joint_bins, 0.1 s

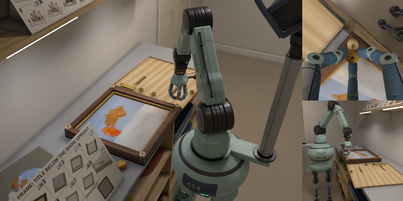R joints 143 39 112 7 35 -158, -391 -279 117, 1 0 -100, 99 15 1, 21, tips 0 -19 146, 17 10 146, -15 9 146. Torso joints 299. Base. Camera 953 181 1110, -74 -34 -59, -43 90 1

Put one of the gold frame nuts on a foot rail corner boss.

127 132 127 126 127 131 11 128 128 128 128 128 128 128 128 128 128 128 128 128
